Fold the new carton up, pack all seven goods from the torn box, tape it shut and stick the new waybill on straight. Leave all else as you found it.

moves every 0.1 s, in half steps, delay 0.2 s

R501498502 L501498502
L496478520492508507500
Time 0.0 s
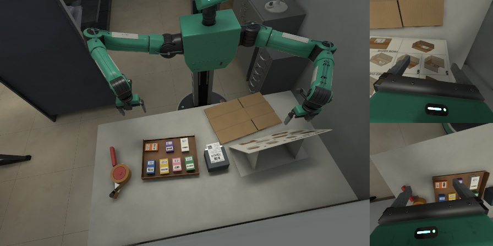C559 R416704391500600500599500512110e369642472 L636718376500600501599500513110e676674460

L487448548480518516500
L478458573472524525500
R500496506 L466506583471526527500
L471532565477520521500
L484522532
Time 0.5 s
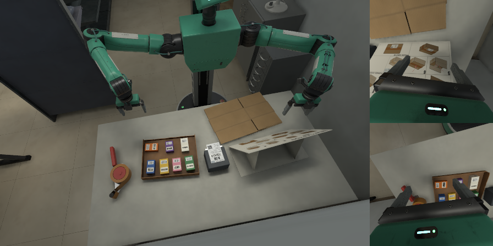C559 R416704392500600500599500512110e369642472 L633712387487598487599513499110e681673472

hold
hold
hold
hold
hold
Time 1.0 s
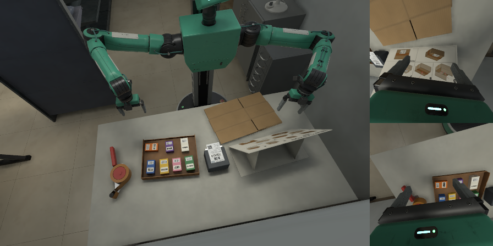C559 R416704391500600500599500512110e369642472 L630716392480596481598519491110e685675484

L502498506
hold
hold
hold
R499496502 L501496502
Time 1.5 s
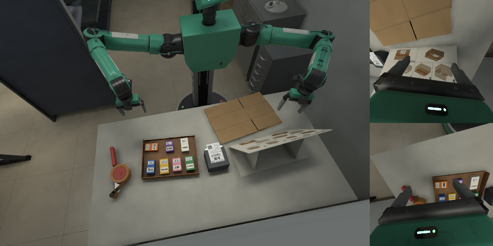C559 R416704391500600500599500512110e369642472 L630716393479596481598519492110e685675485

R501488502e501486498 L501486502e500484500
R501474504e501472498 L501474502e500472500
R499460504e501460498 L501460502e499460498
R499452504e501454498 L499452502e499458498
R499442502e503448497 L499442502e499454496
R501446502e503448497 L501448502e499456498
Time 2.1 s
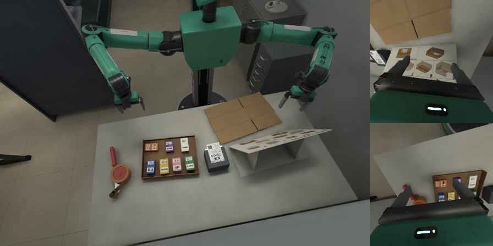C559 R416698392500600500599500512110e369638472 L630709393479596481598519492110e685670485

R501452502e501452498 L501454502e499458498
R501458502e501456498 L501458502e499458498
R499458502e501458498 L499458502e499460498
R499462502e501458498 L501460502e499462498
R499460502e501458498 L501460502e499462498
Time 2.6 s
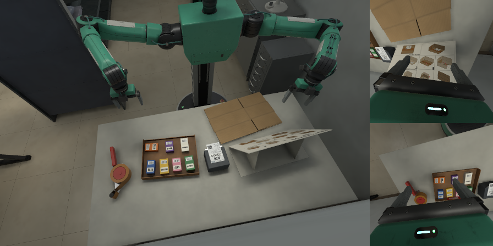C559 R416685391500600500599500512110e369626472 L630697393479596481598519492110e685659484

R499460502e501458498 L501460502e499462498
R501458504e501458498 L499458502e499462498
R501460504e501458498 L499460502e499462498
R499460502e501458498 L501458502e499462498
R499460502e501458498 L501460502e499462498
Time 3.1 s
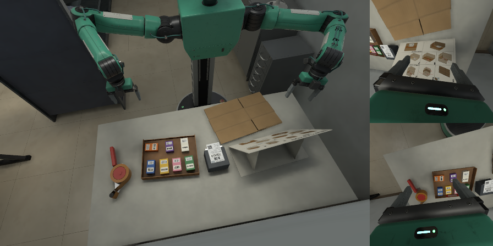C559 R416675392500600500599500512110e369615472 L630687393479596481598519492110e685648484

R501462502e501460498 L501462502e499462498
R501462504e501462498 L501464502e499464498
R499466504e501464496 L501466502e499468498
R499472502e499462496 L499472502e500464500
R499486502 L499484502
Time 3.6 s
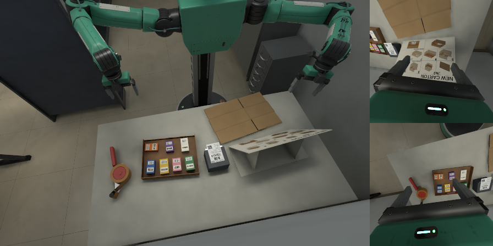C559 R416666392500600500599500512110e369606472 L630677393479596481598519492110e685638485

hold
hold
hold
hold
hold
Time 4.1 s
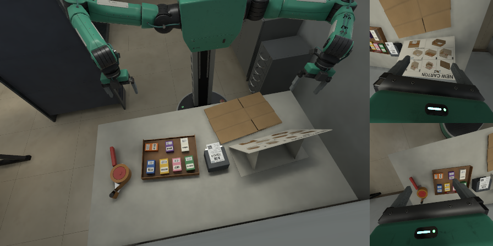C559 R416663391500600500599500512110e369601472 L630674393479596481598519492110e685634485

B497495505
B491484517
B483470531
B477459541
B473452547
B473452547
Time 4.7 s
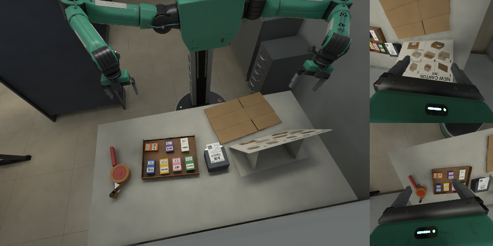C559 R417663389500600500599500515110e365602468 L631675398480596481598520495110e680634495

B476457543
B482468533
B491483519
hold
hold
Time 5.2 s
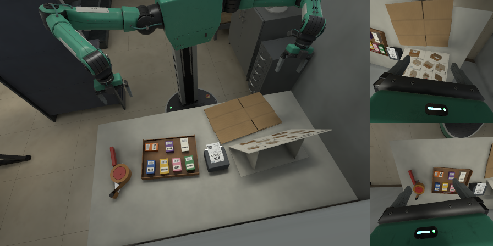C559 R411663384501600500595499531110e350601452 L620674426484596477598519510110e657634527

hold
hold
hold
hold
L501500502
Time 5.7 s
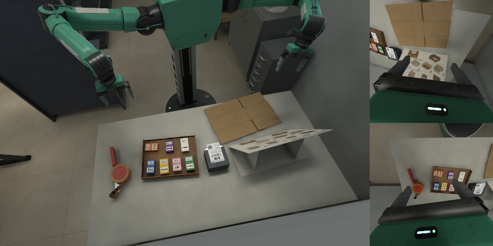C559 R413663382500600500594500533110e349601451 L621675428484596477597519512110e656634530

hold
hold
hold
R486522515500526494500e487524514 L514514483480486489500
R474544526503554489460e477528536 L533532463460472476460
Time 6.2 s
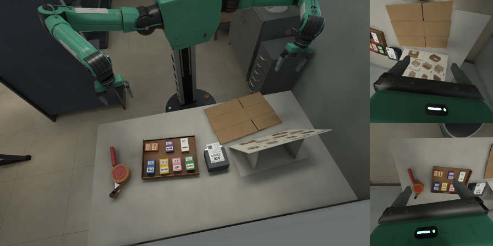C559 R412663382500600500594500533110e349601451 L621675428484596477597519512110e655634530

R473558535504566486460e482506545 L542542452448470472460
R475558536505566488460e494476542 L547542447443476471460
R485562534507566488460e498472534 L553548439443486469463
R493566531509564487468e502478520 L555552434442494467500
R501568531511564486500e501486512 L552552430445504468500
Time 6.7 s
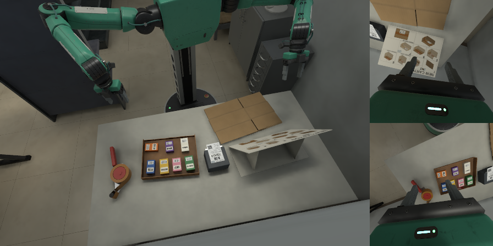C559 R408672387508600501600492497074e346602460 L628681421504587451596509525076e655636536

R505568530513564488500e502492501 L547552434449512469500
R513570531515564487500 L543554441454522470500
R523568529517564487500 L537556447460532470500
R532564524517558489500 L531554457469536474500
R535560521516552491500 L523554466479538477500
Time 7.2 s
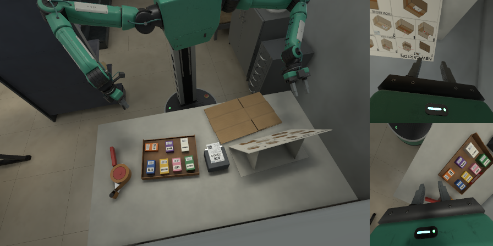C559 R408692395521598502576485437035e346598462 L642696401522547414598492521050e654645535

R543560519518552490500 L518556476487544479500
R558564518522558491500 L517566487495552476500
R574566516524560491500 L516572504503556476500
R587566512527560492500 L510572518510558478500
R596564507527558494500 L498562530519558480500e492516467
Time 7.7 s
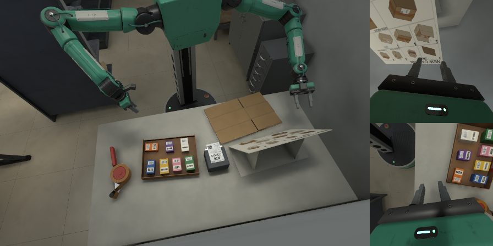C559 R418709400532595505533494406035e345610456 L649711393494529405595473485050e649666533

R608560506530558495500 L489558547529556479500
R615552501528556496500 L482554566536552481500
R621546500529554498500e559670468 L481550585542548481500
R626540496527550500500 L474546602548544479500
R625532494525546501500 L471540613550538479500
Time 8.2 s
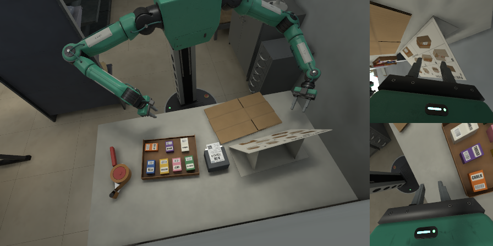C559 R445726402541591510482519403035e348652448 L648728402457551426569466436050e647670528

R628528496525544501500 L464538625553536480500
R625522494524542503500 L460530633554532480500
R627516494524540503500 L467520608543522483500
R627514494522538504500 L483508557522510491500
R627512494521538506500 L492500517506504498500
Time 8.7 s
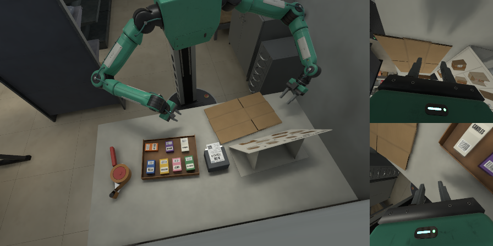C559 R478735401545588514446539426035e372686438 L640739431450583473538493408050e651658531

R627508494521538506500
R630504495519538507500
R624502497517536509500
R596498499512528507500
R550498500
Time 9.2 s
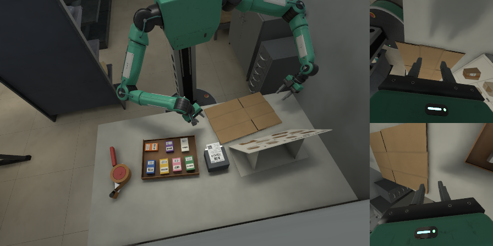C559 R512738399545588516423547458035e404703428 L639740438453587483533500406050e652656532

R508498500500504500500
hold
R494498502
hold
hold
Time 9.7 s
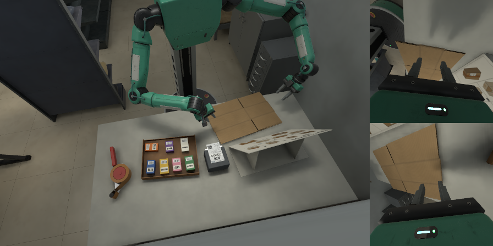C559 R525738399544588515417547471035e417706426 L638740438453586483533500406050e652656533

R496498501 L496498499
R494498502 L493498498
hold
hold
hold
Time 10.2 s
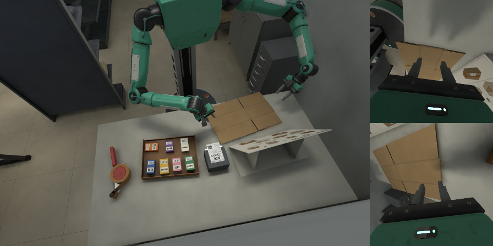C559 R525738399544588515417547470035e416706426 L638740438453586483533500406050e652657532

R500532500 L499518502506500486500
R504566501 L499538502510500472500
R504582501 L496548501511500467500
R504574501 L498546501511500466500
R502558501 L499546502511500466500
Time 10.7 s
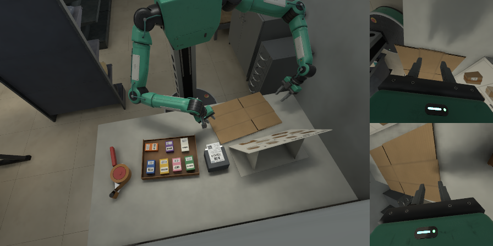C559 R526745399544588515417547470035e417707428 L638744438461591487533500406050e652657531

R501540502 L499544502511500466500
R498530501 L499542502510500470500
R496526501 L498538501509500472500
R498514501 L499532502505498482500
L497526503
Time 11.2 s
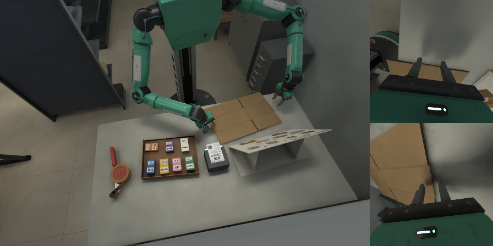C559 R527759399544588516417547470035e418710431 L638757438489599496533500406050e650662524

L501526502501500498500
L500522500
L498514501
L498514501
hold
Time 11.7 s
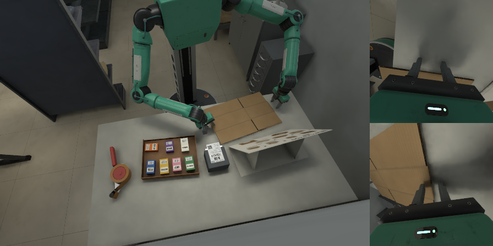C559 R526760398544588515417547470035e419710431 L638763439497600499533500406051e649665521

hold
R508500506 L489506497
R519496509 L479498494
R529496512 L475498493
R531496512 L480498496
R524496510
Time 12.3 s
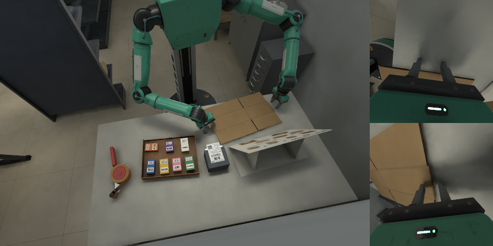C559 R528760399544589515416546470035e420711431 L637763438498600500533500406050e649665520

R520494511
R517488508e520506503
R519476509501500498500
R517466509
R517458509
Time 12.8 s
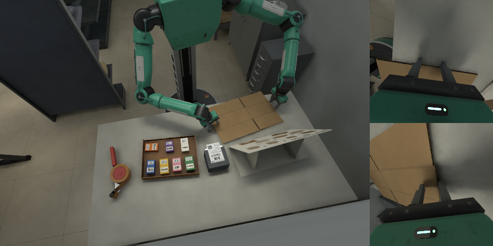C559 R534760401543589515416546470037e425712431 L636763438498600499533500406050e649666520

R515454510
R517450509
R518446511
R522440512
R534434515 L484498496496500507500
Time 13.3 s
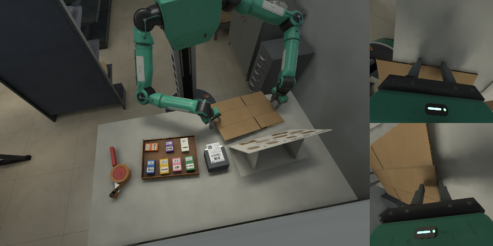C559 R535750401542589515416545471037e426710429 L636763438499600500533500406050e649665520

R544432520 L484496496495500512500
R553432524 L484496496493500519500
R560436526 L486496494491500526500
R569444528 L484496494490500528500
R576456532 L481496493490502528500
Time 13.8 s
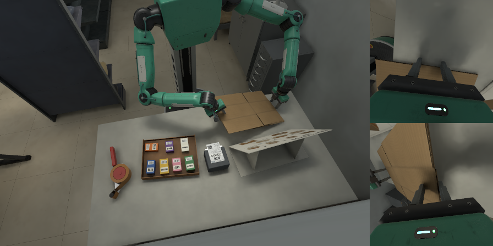C559 R542734404543589515416545471038e432707424 L636763438494600498534500406050e649665521

R581468534 L478496490490502528500
R584480538 L474496489490502528500
R582496538 L469496486490502528500
R587506541e579500514 L464496485490502528500
R501504498500500500492 L502502501501500496500
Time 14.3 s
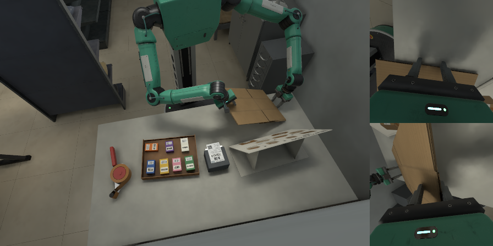C559 R555720407545588515417547471043e446703420 L639763439476597492534500406050e649665525

L502502501
hold
L499500502499500504500
hold
R495500504498500507514 L496500501500500500500
